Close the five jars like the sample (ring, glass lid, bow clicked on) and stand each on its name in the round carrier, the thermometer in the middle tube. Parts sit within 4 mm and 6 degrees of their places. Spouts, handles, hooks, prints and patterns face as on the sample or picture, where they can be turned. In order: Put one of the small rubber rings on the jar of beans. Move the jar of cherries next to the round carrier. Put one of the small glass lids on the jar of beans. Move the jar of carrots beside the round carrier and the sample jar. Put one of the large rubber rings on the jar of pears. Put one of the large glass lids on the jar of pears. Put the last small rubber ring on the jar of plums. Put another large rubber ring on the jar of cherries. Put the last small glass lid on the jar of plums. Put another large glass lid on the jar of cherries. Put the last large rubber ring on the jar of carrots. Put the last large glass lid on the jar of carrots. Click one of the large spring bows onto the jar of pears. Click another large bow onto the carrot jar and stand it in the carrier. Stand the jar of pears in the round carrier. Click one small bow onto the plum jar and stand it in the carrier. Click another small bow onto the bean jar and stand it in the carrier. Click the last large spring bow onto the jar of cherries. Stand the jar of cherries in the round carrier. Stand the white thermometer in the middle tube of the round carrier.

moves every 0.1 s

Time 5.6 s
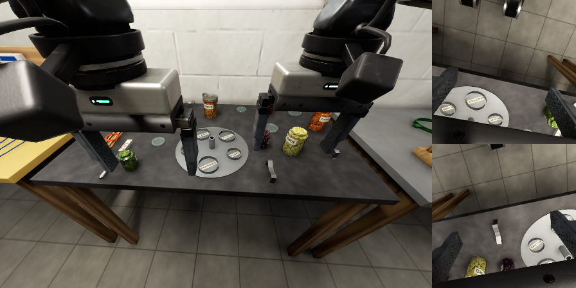C541 R534543300500600500400500505110e603500281 L478542287500600500400500505110e407500292 E503542

hold
R504500500500503500500 L495501502500497500500
R511501500500507500500 L488501504500493500500
R520502500500512500500 L480502507500488500500
R526503501500516500500 L474504509500484500500
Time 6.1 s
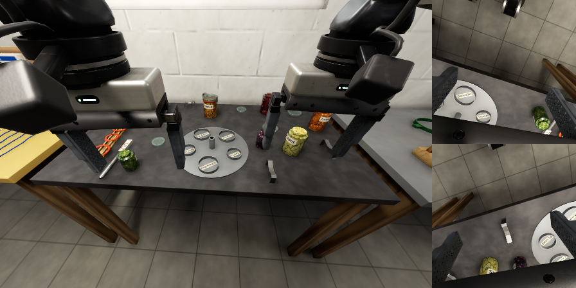C541 R540544300500600500402500518110e607502279 L472543289500600500400500491110e402502289 E503542

R529504501500519500500 L470505510500481500500
R530504501500519500500 L469504511500481500500
R531503501500519500500 L469504511500481500500
R530503501500519500500e517507478 L469504511500481501500e478510478
R530503500500519499500 L469504511500481501500e480509477
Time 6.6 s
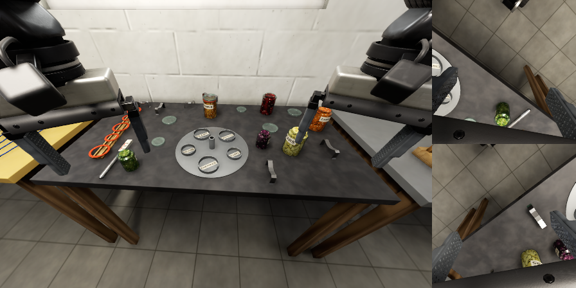C541 R557546300499600500414499552110e618507267 L455545295500600500410500457110e389509278 E503542

R530503500500519499500 L469503511500481500500
R530503501500519500500 L469504511500481500500
R530503501500519500500 L469505510500481501500
R530504501500519500500 L470504511500481501500
R530504501500519500500 L469504511500481500500
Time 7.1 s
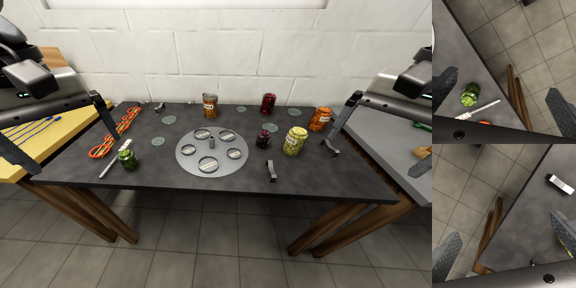C541 R573548301499600500438499579110e625513256 L438547301500600500431500428110e380515267 E503542

R530503501500519499500 L469504511500481500500
R530503501500519499500 L469504511500481501500
R530503501500519500500 L470504511501481501500
R530504501500519500500 L470504511501481500500
R530503500500519499500 L469504510500482500500
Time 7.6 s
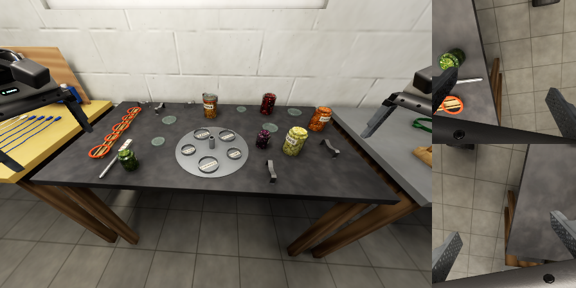C541 R588549301499600500467500594110e629519247 L423549306500600500458500409110e376521258 E503542

R529503501500518499500 L469504510500482500500
R525503501500516500500 L474503509500484501500
R520502500500512500500 L480502507500487501500
R512501500500507500500 L488502505500492500500
hold
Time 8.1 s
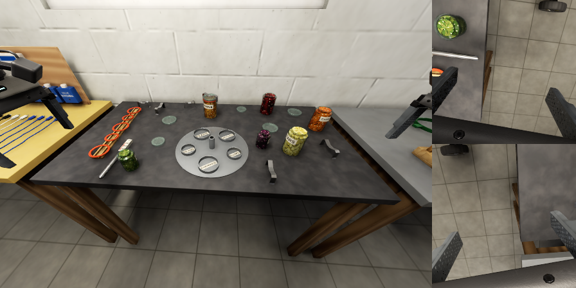C541 R600551301500600500492500600110e631522242 L410551310500600500483500401110e374524254 E503542

hold
R500500500
hold
hold
B500500501
B502500509
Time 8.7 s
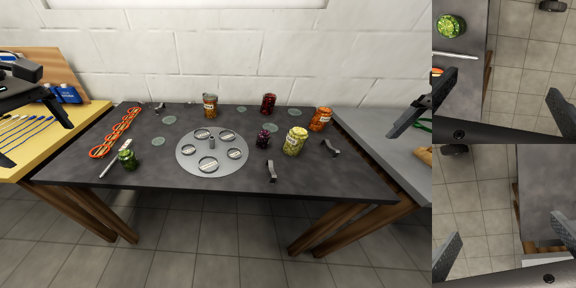C541 R600551301500600500492500600110e631523241 L410551310500600500483500401110e374524255 E503542

B505500522
R499500502 L499500500 B508500537
B510501549
L499500499 B512501560
B514501567
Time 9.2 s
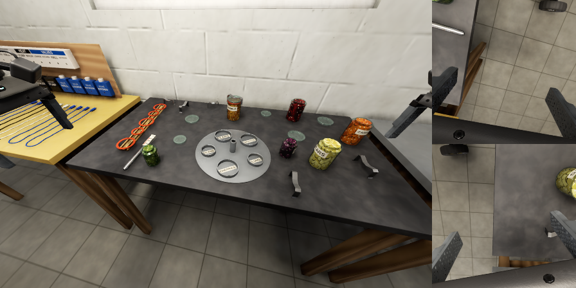C541 R600550302500600500492500600110e631522238 L410551310500600500483500401110e375524257 E503542

L499500500 B515501571
B515501572
R499500500 B514501570
B513501565
R500500500 B511500556
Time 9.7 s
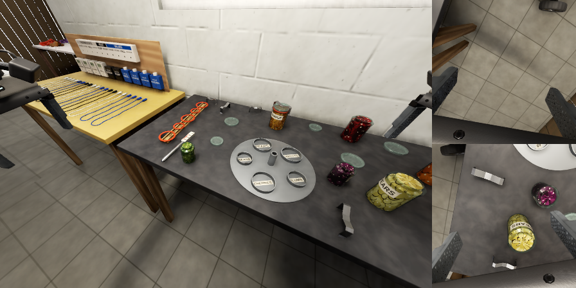C541 R600551302500600500492500600110e631522239 L410551310500600500483500401110e375524256 E503542

B509500545
R501500499 L501500500 B506500531
B503500516
R501500499 L501500501 B505500502
B516500488
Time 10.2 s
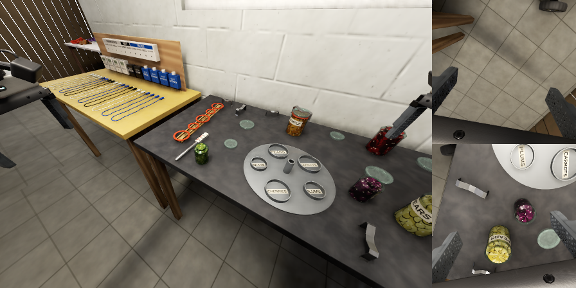C541 R600550302500600500492500600110e630522242 L410550311501600500483500401110e374524254 E503542

B531500476
R501501502 L501501503 B545499467
B553498461
L501500501 B555498460
B550498464
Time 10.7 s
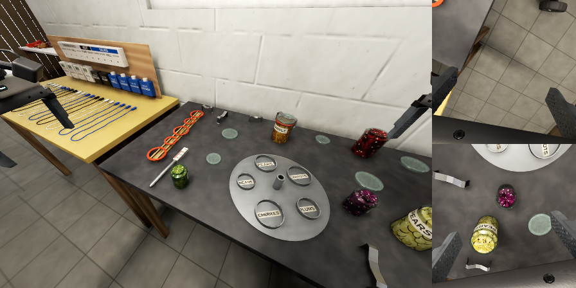C541 R600551301500600500492500600110e630523240 L410551311500600500483500401110e374523250 E503542

B539499471
B524499482
R499499498 L499499497
hold
hold
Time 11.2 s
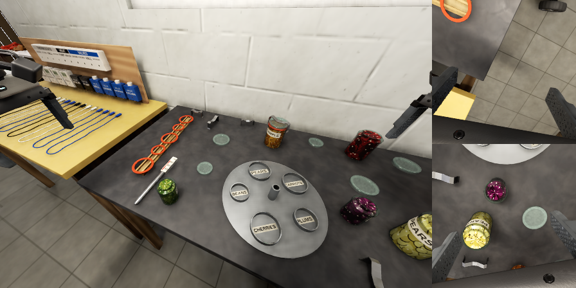C541 R600550301500600500492500600110e631523242 L410551310500600500483500401110e374524255 E503542

hold
hold
hold
R500500500
hold
hold
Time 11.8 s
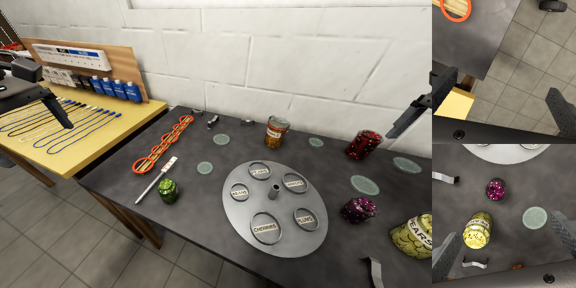C541 R600551301500600500492500600110e631522242 L410551310500600500483500401110e374524254 E503542

hold
E496502
E477510
E448523
E424533
E417536
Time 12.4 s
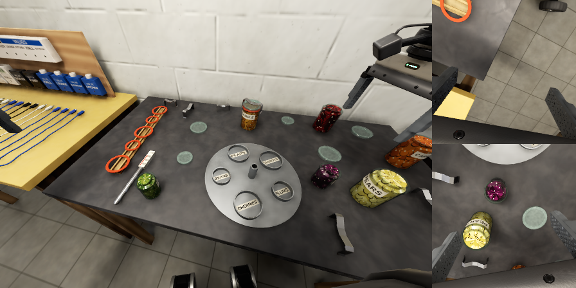C547 R582549322500600500471500596110e625521271 L395549290500600500505500400110e372522228 E490547

E434529
hold
hold
hold
hold
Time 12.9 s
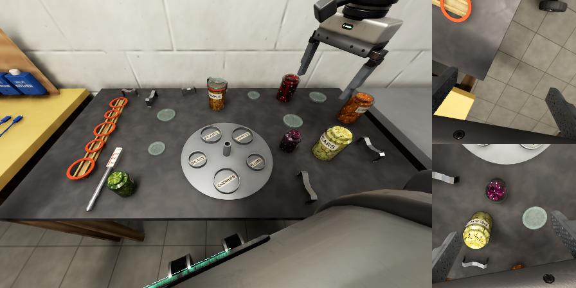C551 R565547336500600500454500589110e616519293 L386547271500600500523500403110e375520206 E480552

hold
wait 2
L501505506500496500462
L502510514500491500500
L503515521500486500500
L504519525500483500500
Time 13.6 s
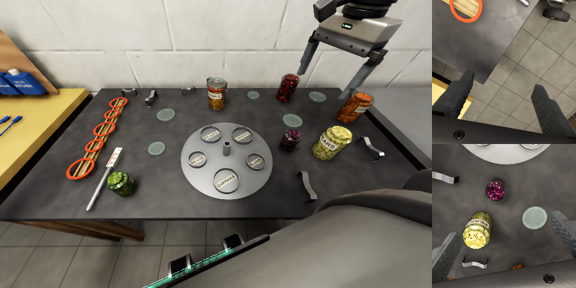C551 R565547336500600500454500589110e616519293 L387551276500600500535500406072e375520209 E480552

L504520527500482500500
L504520528500482500500
L504520528500481500500
L504520528501481500500
L505520527501482500500
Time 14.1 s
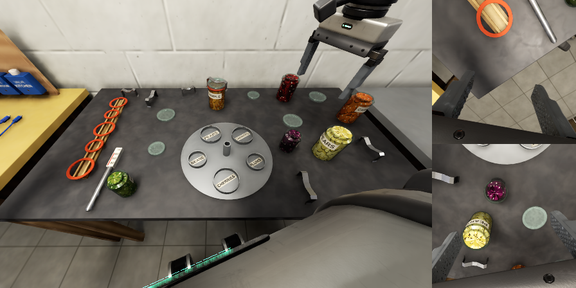C551 R565547336500600500454500589110e616519293 L390563293501600500567500426072e375520222 E480552

L504520527500482500500
L504520527500482500500
L504520528501481501500
L504520527501481501500e506500526
L505520527500482500500
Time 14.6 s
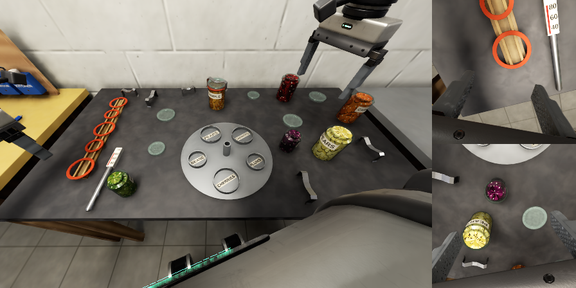C551 R565547336500600500454500589110e616519293 L392574308500600500589500454072e377521236 E480552

L504519528500482500500
L504520527500482500500
L504520527501482500500
L504520527501482500500
L505520527500482500500
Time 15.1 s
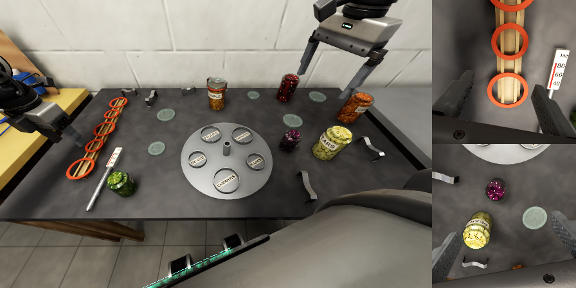C551 R565547336500600500454500589110e616519293 L394585323500600500599500487072e382524250 E480552

L505519526500482500500
L503515521501486501500
L502510515501490501500
L501505508
L500501502500499500500
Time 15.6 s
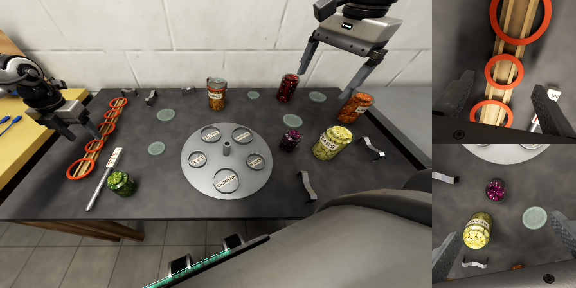C551 R565547336500600500454500589110e616519293 L396591331500600500600500506072e388527260 E480552

L500500500
hold
R501501502500499500480 L500502500
R503504512501497499500 L500511500
R506509525501494498500 L500521500
R510514539502490497500 L501524500
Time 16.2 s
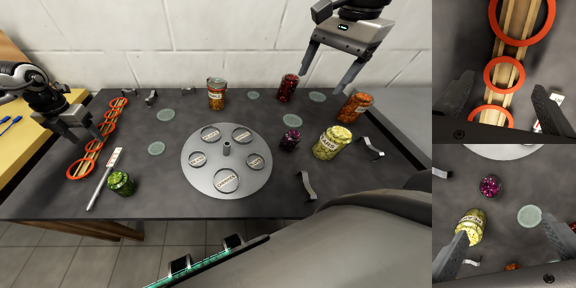C551 R566549342501600501450500587090e615519295 L396596331500600500600500506072e388529260 E480552

R513517548502487496500 L501521500
R513518552503486496500 L500512500
R513519553504486496500 L500504500500499500461
R514519553504486496500 L500500500
R514518553504486497500e479496522
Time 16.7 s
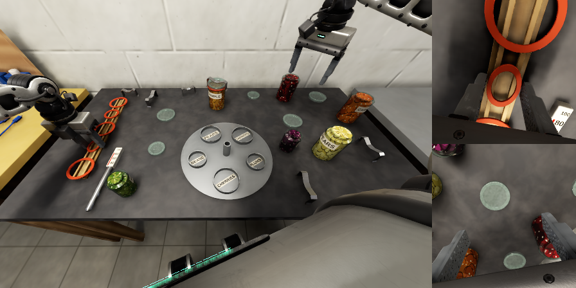C551 R573559369507600506430500571090e607518305 L396602331500600500600500507033e389532261 E480552

R513518554504486497500e476496522
R513518554505487497500
R513518553505487497500
R512517551505487497500
R509514542504489498500
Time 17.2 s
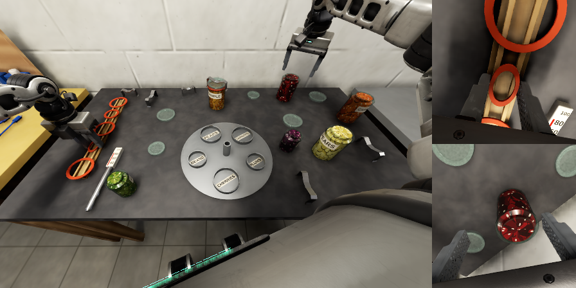C551 R580568395509599514416500554090e591518318 L396601331500600500600500507034e389532261 E480552

R507510530503492498500
R504505516502496499500
R501501506
hold
L500500500
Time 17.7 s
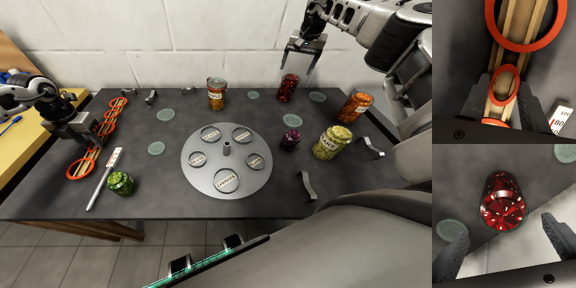C551 R582571405509598518411500546090e581520323 L396601331500600500600500507034e389532261 E480552

R500501500 L500499500
R500508500501499500500 L503490497
R499515500 L508481493500501500500
R500521500 L518476484500502500500
R500523500 L526475476500502500490
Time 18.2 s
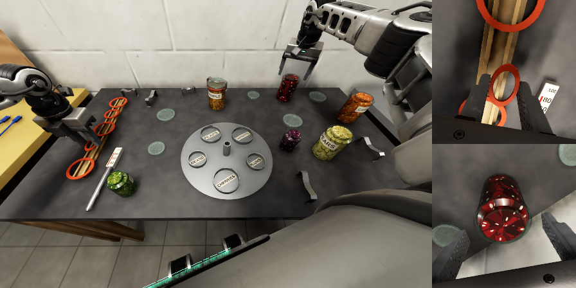C551 R582578405509598519411500545090e583523323 L401593326500600500600500505034e386529257 E480552

R500520500e500506500 L531477472500502500500e489485482
R500515500e500506500 L533480470500502499500e491486484
R500509500 L534482469499502499500
R500503500500500500460 L534483469499502500500
R500499500500500500460 L535483469499502500495
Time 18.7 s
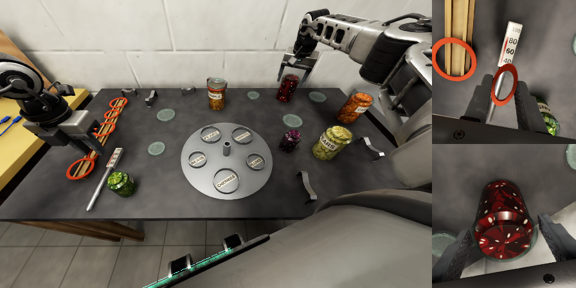C551 R582584405509598519411500545073e583526323 L419583310500600501600500501028e382523249 E480552

R500500500500500500460 L535487468499502500500
R500500500500500500490 L535492468500502500500
R500500500500500500490 L533496470500502499500
R500500500500500500490 L527499476499502499500
L519500483
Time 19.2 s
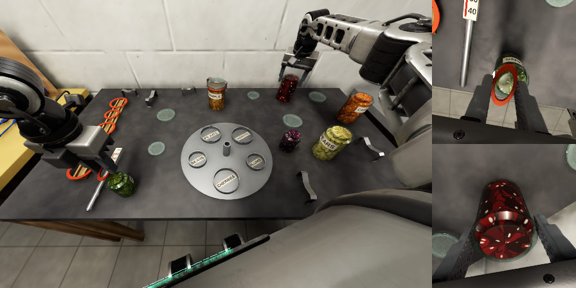C551 R582584405509598519411500545073e583526323 L435580296500600501600500498028e381521248 E480552

L510501491
hold
L500500500
hold
R499498500 L500501500
R497490498500504500500 L501505501
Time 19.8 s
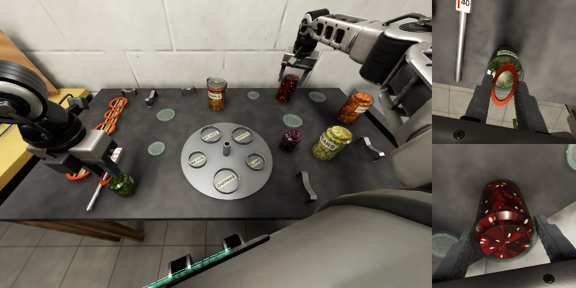C551 R582584405509598519411500545073e583526323 L437580293500600500600500497028e381521248 E480552

R495482496500508500500 L502509501500501500500
R491482493501512500500 L501510500
R488488490500516500500 L501509499
R487494489500518500500 L500506500
R486497489500519500500 L500502500500500501540e500498501
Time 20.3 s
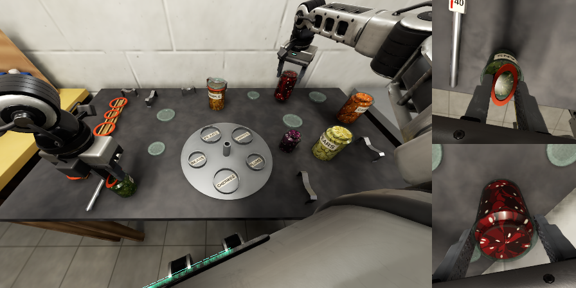C551 R576578401514598515427500568073e585522322 L438585294500600500600500496030e382523249 E480552

R486498488500519500500 L500500500500500501540e500497501
R486497488500518500500 L500499500500500500525e500497500
R487497488500518500500
R487498489500519500500
R486498489500519500500
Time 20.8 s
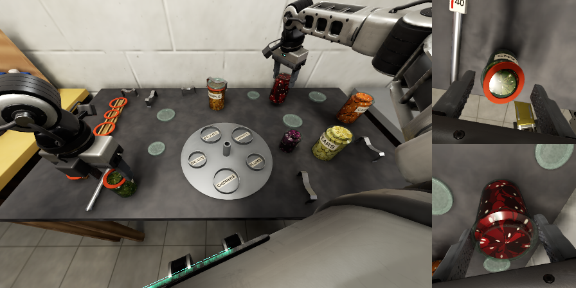C551 R569578394519598509455500589073e585521322 L438584294500600500600500496070e382522249 E480552

R486497489500518500500
R486497489501518500500 L500500499
R486497488501519500500
R486498488500519500500
R485498489500518501500
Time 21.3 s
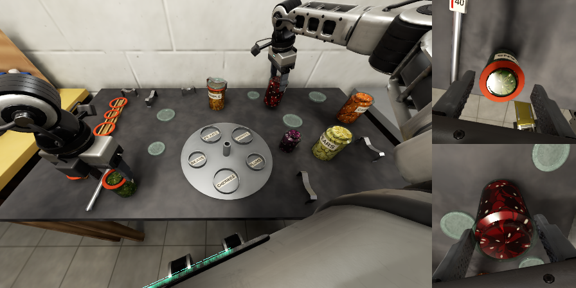C551 R562578389521598503485500599073e583521323 L438584293500600500600500497070e382522249 E480552

R486498489500518501500
R486497488500519500500
R486497488500519500500
R485498489500518500500
R486498489500518500500e495496502
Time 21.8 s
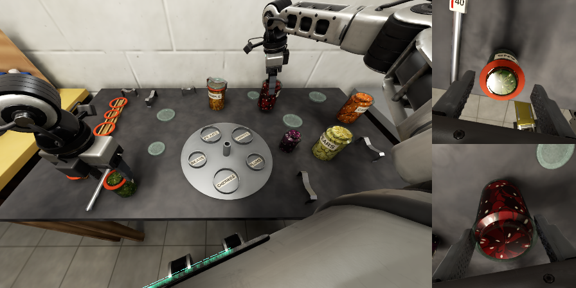C551 R554577382520598495523500597073e581521323 L438584293500600500600500497070e382522249 E480552

R486498488500518500500
R486497488500519500500
R485497488500519500500
R485498489500519500500
R485498489500518500500
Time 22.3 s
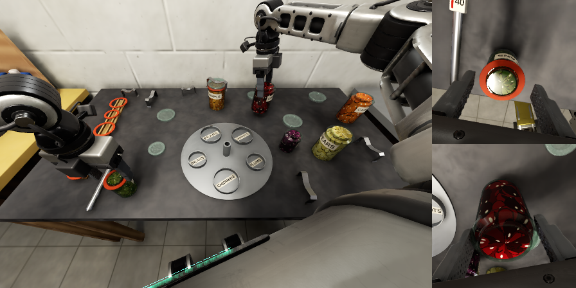C551 R546577376517598489555500583073e579520324 L438585293500600500600500497070e382522249 E480552

R485498489500518500500
R486497489500518500500
R486497489500518500500
R486497489500518500500
R489498491500515500500
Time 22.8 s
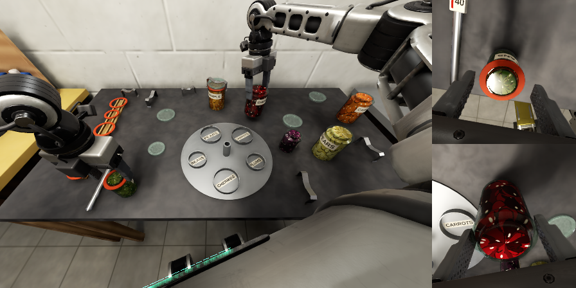C551 R538577370512598484580500561073e578520324 L438585293500600500600500497070e382522249 E480552

R492498494500510500500
R496498497500505500500
hold
hold
L500497500
L500494500
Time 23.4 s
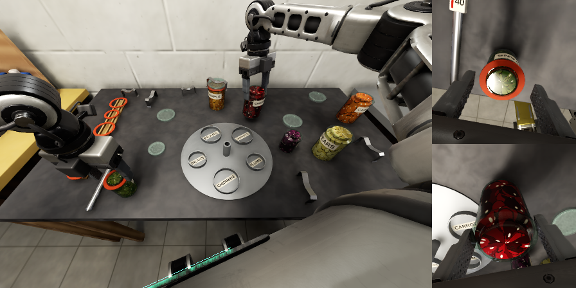C551 R537577369512598483583500555073e578520324 L438584293500600500600500497070e382522249 E480552

L500493500
L500494500
hold
hold
hold
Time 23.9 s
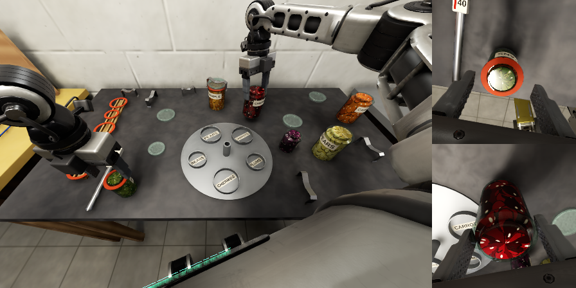C551 R537577369512598483583500555073e578520324 L438582294500600500600500497070e382521249 E480552

R500504500 L503497509
R499510500499501500500 L507496520500499500500
R500512500 L511500532
R500510500 L513506539500498500503
R500508500 L513512542
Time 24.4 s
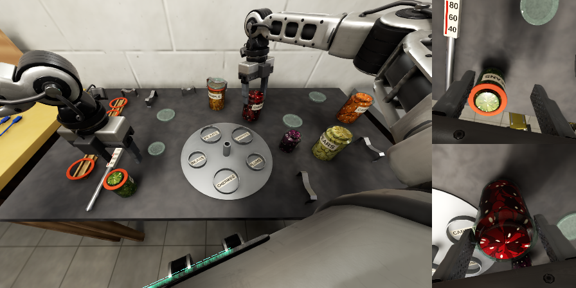C551 R537582369511598482584500554073e578522325 L442582306500600499600500498074e388521260 E480552

R500508499 L513518542501499500500
L513521540501499500500
R500501500500500500515 L512521537501498500500
L510517529
R499500500 L506512520
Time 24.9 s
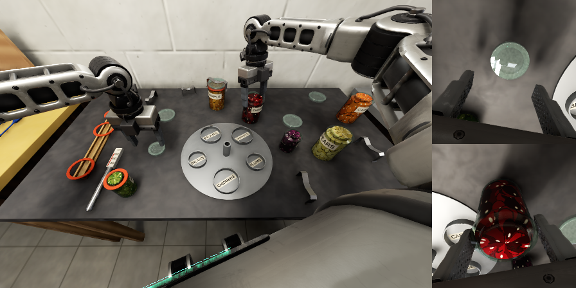C551 R537584369511598482584500554073e578523325 L449592326500600500600500501073e401527274 E480552

L503506511
hold
hold
hold
hold
hold
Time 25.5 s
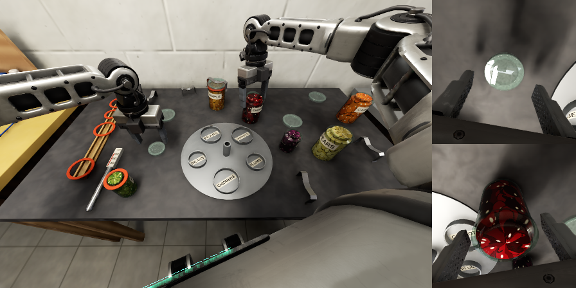C551 R537584369511598482584500555088e578523325 L450594329500600500600500501073e403528275 E480552

R502487500 L500511500
R506474500501500500500 L500523500500499499500
R520470500503501502500 L500526500
R537476500504502503500 L500521500
R549486500504503503500e538493479 L501511500
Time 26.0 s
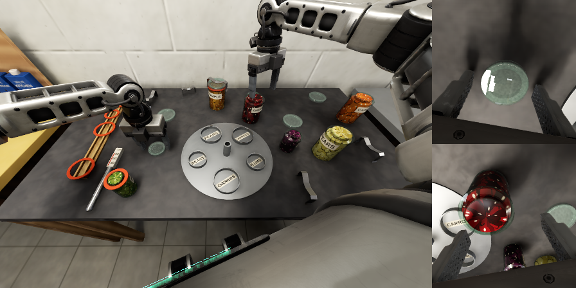C551 R546573369509599486585500553088e586519321 L450603329501600500600499502073e404533276 E480552

R553495500505503503503 L500503500500500500475e501499501
R554499500506503503500
R555501500506503503500
R556501500505503503500 L500501500
R555500501506503503500
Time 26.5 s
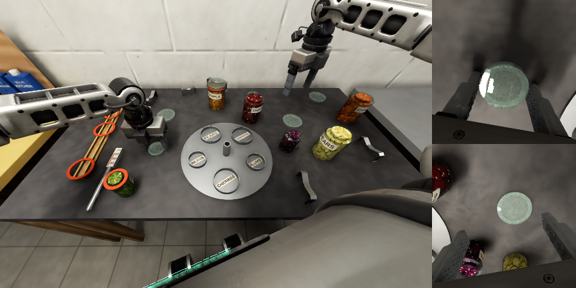C551 R572572369503600495587500549091e606521307 L450604329501600500600499502057e404533276 E480552

R555499501506503503500
R555500501506504503500
R555500501506504503500
R555500500506503502500
R555500500506503502500
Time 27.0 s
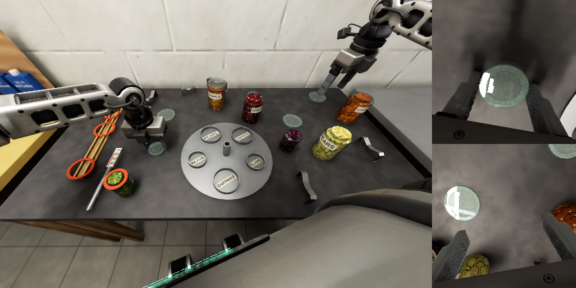C551 R605572370496600507590500543091e616524294 L450604329501600500600499502057e404533276 E480552

R555500501506503502500
R555500501506503502500
R553499500506503502500
R543499500505503502500
R530500500503502501500
